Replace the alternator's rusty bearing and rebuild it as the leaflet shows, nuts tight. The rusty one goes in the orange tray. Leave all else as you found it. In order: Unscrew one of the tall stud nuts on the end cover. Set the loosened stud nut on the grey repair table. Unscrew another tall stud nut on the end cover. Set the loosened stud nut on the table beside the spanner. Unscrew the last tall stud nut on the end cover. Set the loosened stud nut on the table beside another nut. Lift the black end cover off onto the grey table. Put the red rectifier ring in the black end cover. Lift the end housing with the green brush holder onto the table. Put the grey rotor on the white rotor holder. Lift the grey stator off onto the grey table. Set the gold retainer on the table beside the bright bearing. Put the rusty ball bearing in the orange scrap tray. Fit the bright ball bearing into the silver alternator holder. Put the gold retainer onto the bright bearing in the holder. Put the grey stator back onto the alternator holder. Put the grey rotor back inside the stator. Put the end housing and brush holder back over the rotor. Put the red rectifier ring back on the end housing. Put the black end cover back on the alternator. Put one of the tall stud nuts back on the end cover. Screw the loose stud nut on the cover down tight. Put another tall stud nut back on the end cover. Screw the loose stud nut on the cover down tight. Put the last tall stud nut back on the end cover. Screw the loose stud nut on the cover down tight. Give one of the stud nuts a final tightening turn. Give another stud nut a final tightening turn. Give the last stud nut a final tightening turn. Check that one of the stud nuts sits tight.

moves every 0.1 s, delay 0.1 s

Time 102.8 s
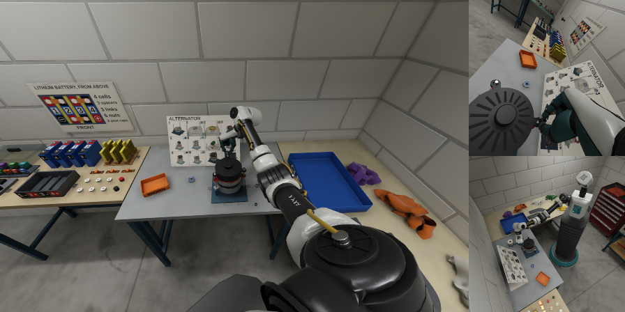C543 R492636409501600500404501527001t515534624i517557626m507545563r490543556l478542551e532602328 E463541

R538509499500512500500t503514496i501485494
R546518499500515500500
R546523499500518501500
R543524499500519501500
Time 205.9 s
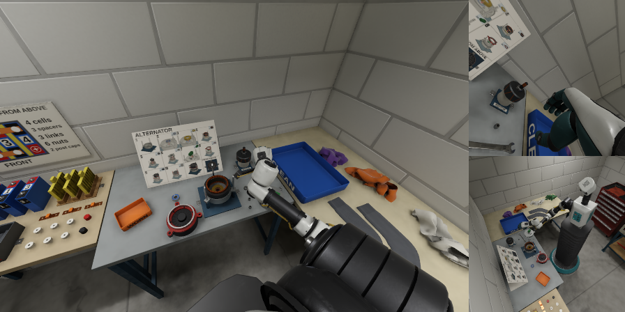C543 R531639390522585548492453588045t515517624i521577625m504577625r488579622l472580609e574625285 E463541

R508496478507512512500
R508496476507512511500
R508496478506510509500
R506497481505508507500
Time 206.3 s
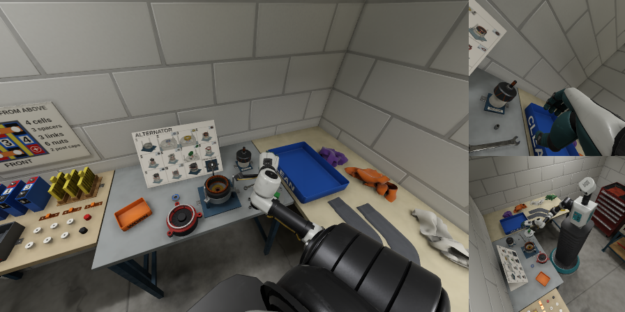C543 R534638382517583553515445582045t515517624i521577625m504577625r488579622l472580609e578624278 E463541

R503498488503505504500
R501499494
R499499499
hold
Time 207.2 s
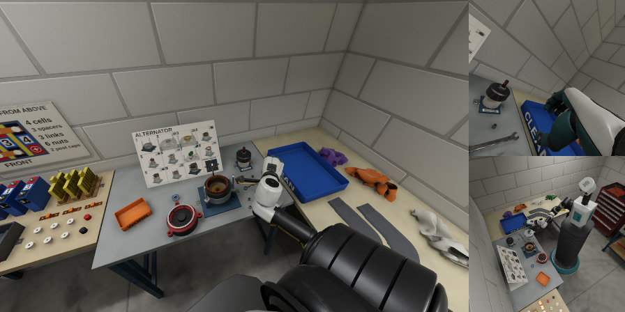C543 R536638378515582555523443579045t515517624i521577625m504577625r488579622l472580609e579624276 E463541

R498499501
hold
R498499500
hold
B500501501
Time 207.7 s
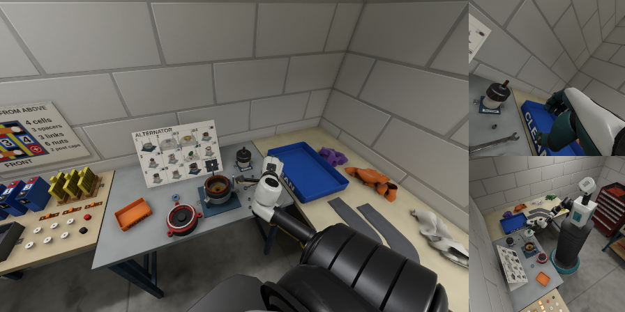C543 R536638378515582554523443579045t515517624i521577625m504577625r488579622l472580609e578625276 E463541

B498506510
B495515526
R497498498500500500500 B492525543
B490532555
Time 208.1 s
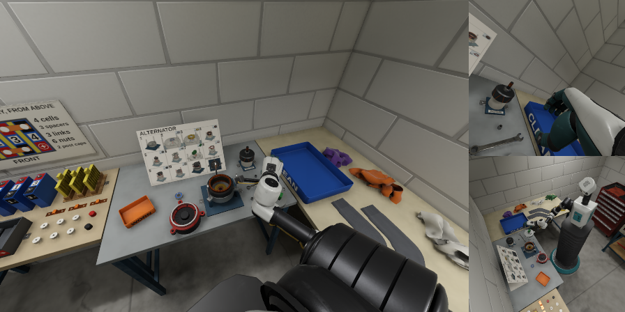C543 R535638377515583554523444579045t515517624i521577625m504577625r488579622l472580609e574625274 E463541

B489536561
B488536561
B490531554
B492524542
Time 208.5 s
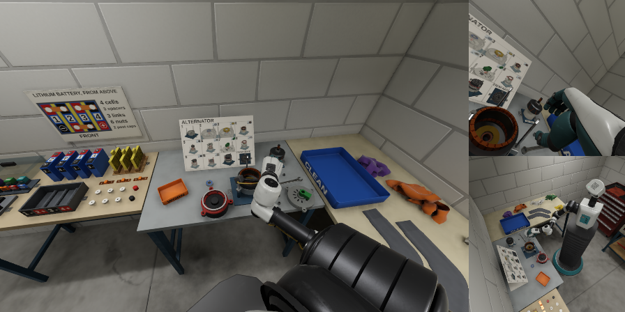C543 R536638378516582555523443579045t515517624i521577625m504577625r488579622l472580609e578625276 E463541

B495514525
hold
hold
hold
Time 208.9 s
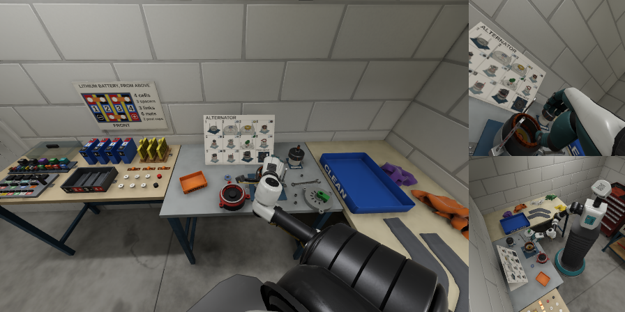C542 R536638379516582554523443579045t515517624i521577625m504577625r488579622l472580609e580624277 E463541

hold
hold
hold
hold
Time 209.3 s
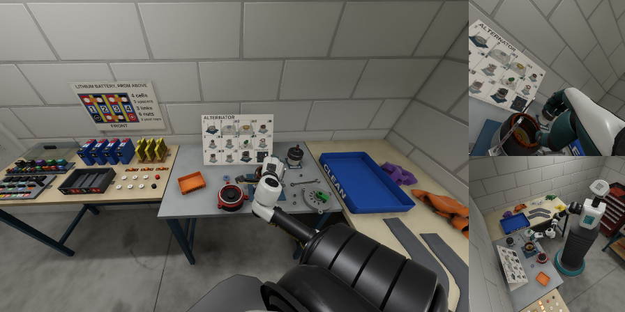C543 R535638378515583554523444579045t515517624i521577625m504577625r488579622l472580609e578625275 E463541

hold
hold
R499505501
R499511501
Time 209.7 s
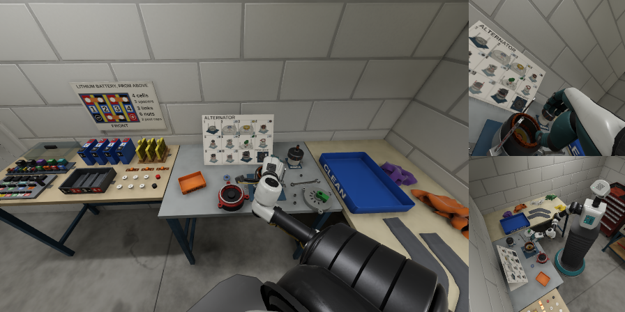C543 R536638378515583554523444579045t515517624i521577625m504577625r488579622l472580609e578625275 E463541

R498519501
R499522502
R499520502
R499514501
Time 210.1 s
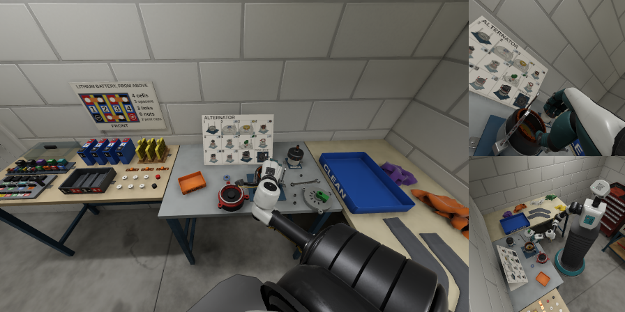C543 R536646379515583554523444579045t515517624i521577625m504577625r488579622l472580609e575628272 E463541

R499507501
hold
hold
hold
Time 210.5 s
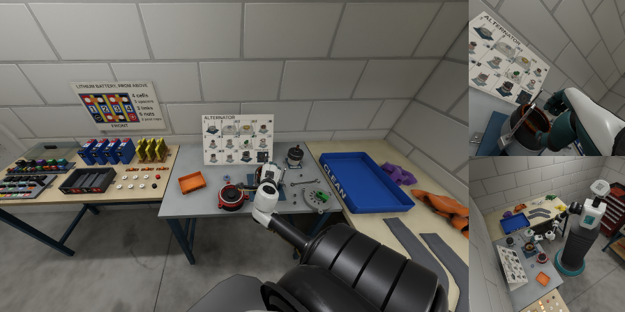C543 R536649379515583554523443579045t515517624i521577625m504577625r488579622l472580609e574629272 E463541

R499506499
R499514499
R499522498
R499525498
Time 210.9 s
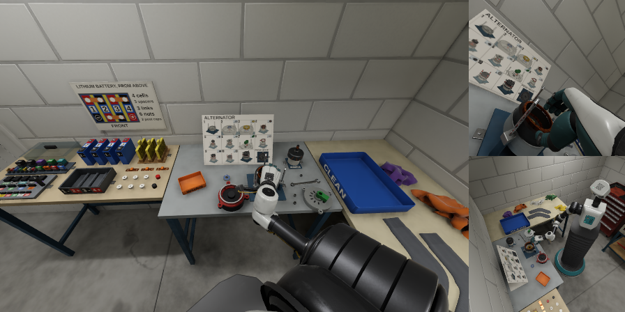C543 R536655379515583554523444579045t515517624i521577625m504577625r488579622l472580609e572630270 E463541

R499522499
R499515500
R498508500
hold
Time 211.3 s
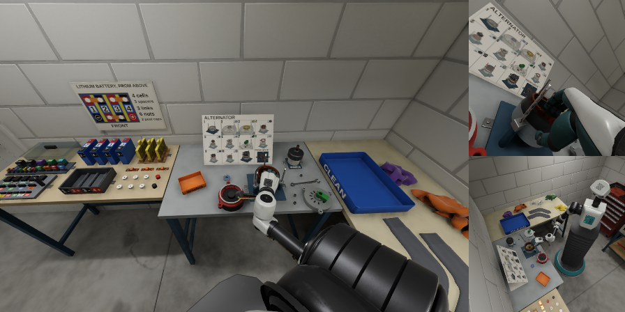C543 R536662379515583554523444579045t515517624i521577625m504577625r488579622l472580609e570632268 E463541

hold
Rt500505500i500496500m500496500r500494500l500495500
hold
Ri500496500m500496500r500494499l500495500
Rt500503500i500496500m500496500r500499499l500495500
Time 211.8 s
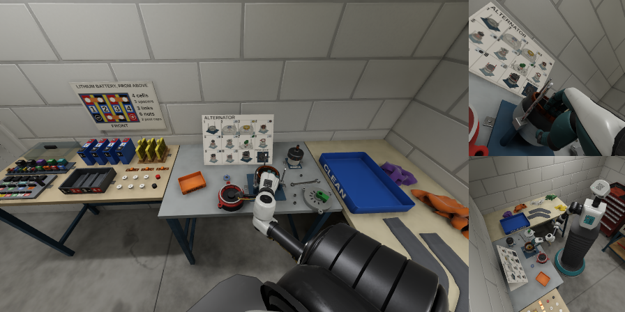C543 R536662379515583554523444579038t515521624i521574625m504574625r488574622l472576609e570632268 E463541

Rt500503500i500496500m500496500l500495500
Rt500503500i500496500m500496500l500495500
Rt500503500i500496500m500496500l500495500
Rt500503500i500496500m500496500r499500500l501495500
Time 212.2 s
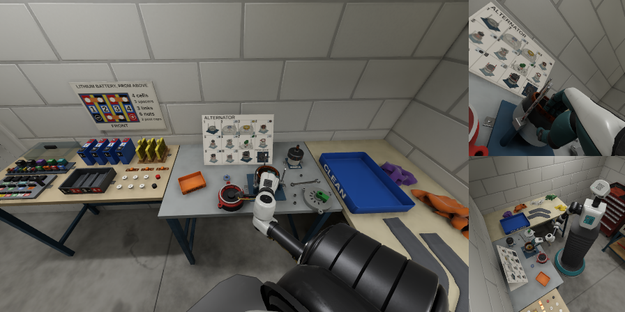C543 R536662379515583554523444579030t515524624i521569625m504569625r488574621l472570609e570632268 E463541

Rt500504500i500496500m500496500l501495500
Ri500496500m500496500l500495500
Rt499504500i500501500m500496500l500495500
Rt499504500m500496500l500495500
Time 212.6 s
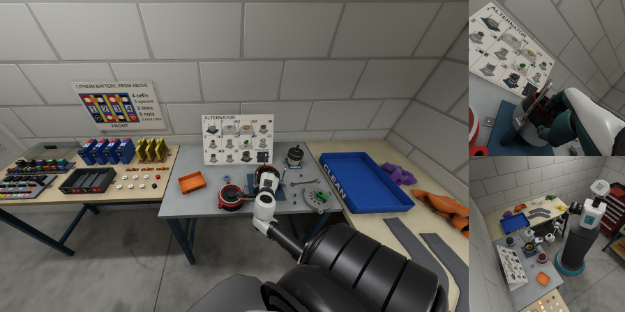C543 R536662379515583554523444579022t516528624i521565625m504565625r487574621l472563609e570632268 E463541

Rt500504500m500501500l500495500
Rt500504500l500495500
Rt501508498i500496499m500497499l500503500
Rt503527489i500485496m500490497r501497500
